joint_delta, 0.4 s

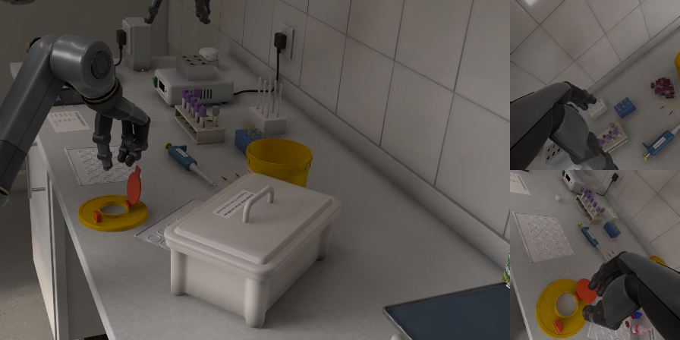R joints 5 25 -9 142 35 -103 6, 434 -178 119, -7 -2 -100, 85 53 -8, 26, tips 17 26 123, 25 68 125, 6 68 124, -13 40 67. L joints 68 45 -41 106 51 -99 59, 625 90 301, 0 0 -100, -100 0 0, 96, tips 17 13 122, 29 -106 123, 6 -107 125, -18 -107 121. Torso joints 586. Camera 170 -1308 652, 39 82 -42, 92 -39 8

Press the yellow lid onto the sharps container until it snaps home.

R578486419445373451671499t500500500i500500500m500500500r500500500 L501499500499501499500500
